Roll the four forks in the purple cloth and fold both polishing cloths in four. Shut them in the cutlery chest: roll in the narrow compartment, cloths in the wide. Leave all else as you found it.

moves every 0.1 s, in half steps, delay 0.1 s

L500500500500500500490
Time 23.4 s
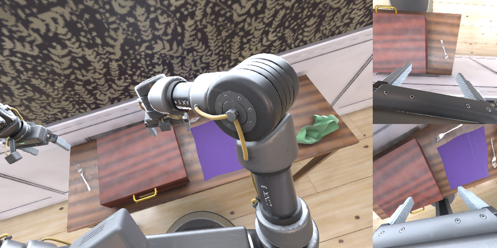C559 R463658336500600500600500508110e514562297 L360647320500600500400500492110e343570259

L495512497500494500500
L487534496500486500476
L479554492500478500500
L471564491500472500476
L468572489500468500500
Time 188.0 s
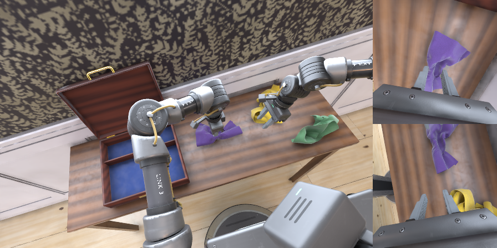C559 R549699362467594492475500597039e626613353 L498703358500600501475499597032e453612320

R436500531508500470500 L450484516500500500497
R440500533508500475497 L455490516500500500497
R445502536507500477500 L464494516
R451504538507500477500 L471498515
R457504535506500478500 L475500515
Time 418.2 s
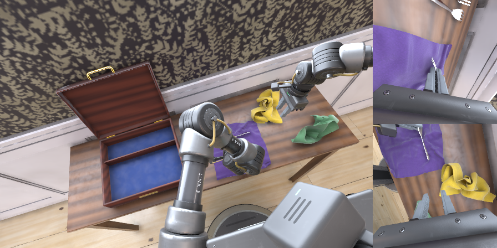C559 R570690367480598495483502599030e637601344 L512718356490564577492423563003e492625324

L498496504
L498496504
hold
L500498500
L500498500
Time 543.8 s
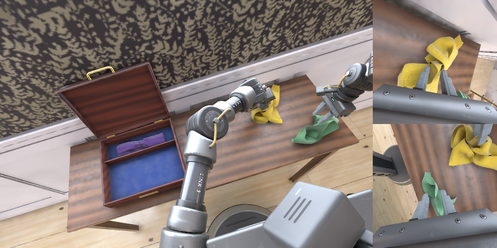C559 R603689356477597494483503599030e669611325 L563710392541585532586453517027e495631324

hold
hold
L503504504504498500500
L504508506509498500500
L505510509510498498500
L504508511511498496500
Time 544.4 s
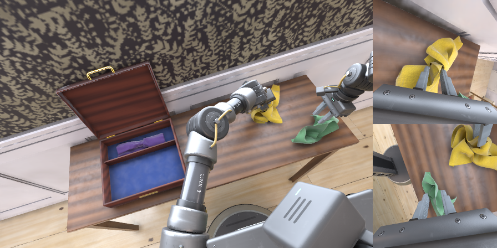C559 R603689356477597494483503599030e669611325 L564711393541584536586452515027e495632324

hold
L499502502503500499497
L500500500500500500508
L500500500
hold
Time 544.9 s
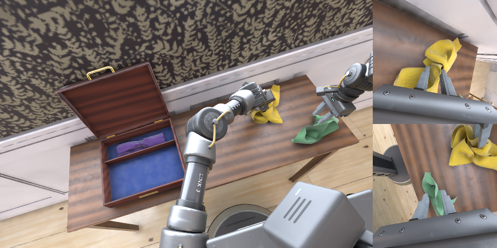C559 R603689356477597494483502599030e669611325 L564712394541582539586450514025e494633324

hold
hold
hold
L500500500500500500491
hold
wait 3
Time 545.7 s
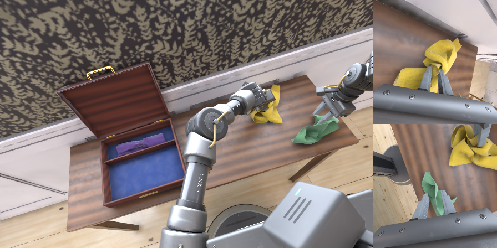C559 R603689356477597494483503599030e669611325 L564712394541582539586450515016e494633324

hold
L498500499500500500493
hold
L500498500500500500497
hold
L500498500500500500495
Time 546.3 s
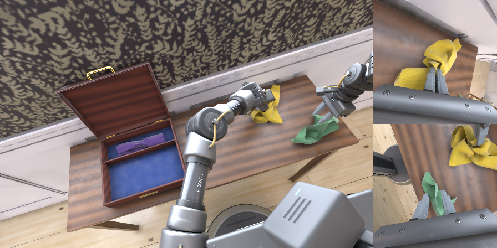C559 R603689356477597494483503599030e669611325 L564712394541582539586450515003e494633324

hold
hold
hold
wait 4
L492490494
L483478485
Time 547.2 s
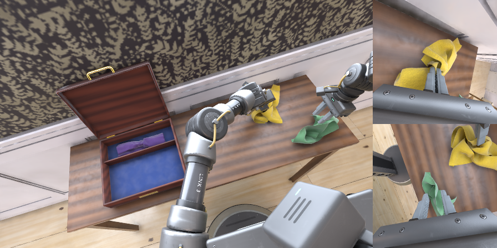C559 R603689356477597494483503599030e669611325 L564712394541582539586450515002e494632325

L474468481
L473466478
L471466477
L471470477500500500500
L468474478498496499500
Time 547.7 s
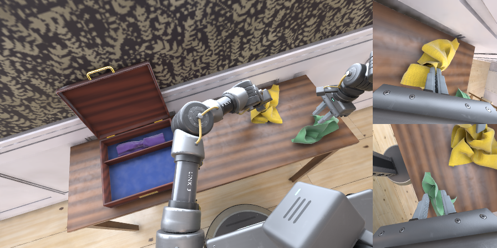C559 R603689356477597494483503599030e669611325 L557703389541582539585450515002e483623325

L467478477494492499500
L467478477487486498500
L465478476484480497500
L464480478482476496500
L462482477479470497500
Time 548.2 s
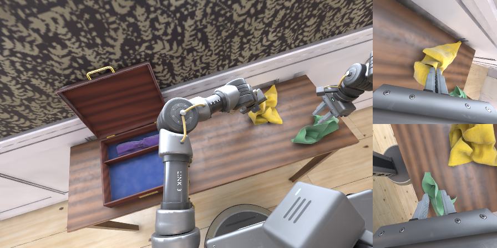C559 R603689356477597494483503599030e669611325 L549698383538585537581450531002e473618324

L462486477478468496500
L462488477476466495500
L463492480478468496500
L464494478479468497500
L463498480481470498500e480488495
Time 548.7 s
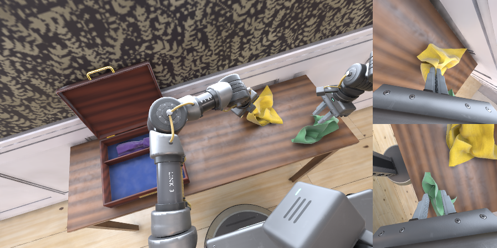C559 R603689356477597494483503599030e669611325 L539695377532590530566456561002e467616324

L465498481484470497500e478492496
L463500480484470497500e475498497
L461500479482470496500e470502497
L461500479482470496500
L462500482482468496500
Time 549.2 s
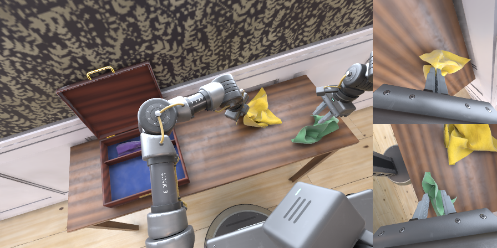C559 R603689356477597494483503599030e669612325 L530695373528593525546464582002e460615323

L465500481484470497500
L464500483486470498500
L468500484486474498500
L469500485487476498500
L476500486489480499500
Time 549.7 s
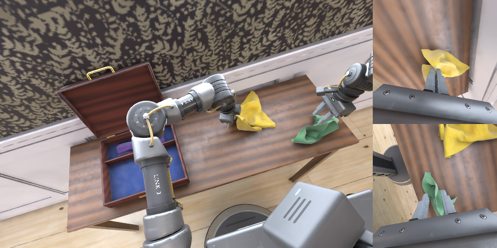C559 R603689356477597494483503599030e669612325 L522695368526595519523475594002e454616321

L481500489491482500500
L489500495494490499500
hold
hold
hold
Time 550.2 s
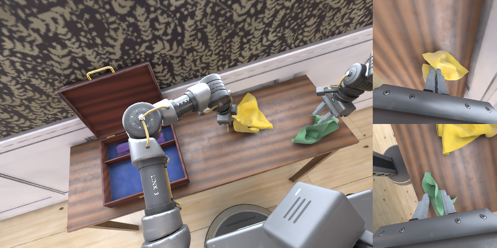C559 R603689356477597494483503599030e669612325 L519695367524595517516479596002e452616321

hold
hold
hold
hold
hold
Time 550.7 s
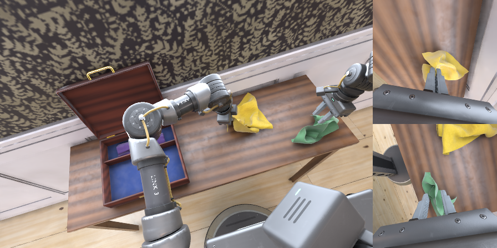C559 R603689356477597494483503599030e669612325 L519695367524595517516479596002e453616321

hold
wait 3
R480502499e487488509 L488494492498494499500
R458506500502498501500 L476488486496490500500
R442508501 L463484480496488500500
R433510501500498500500 L457482479493486501500
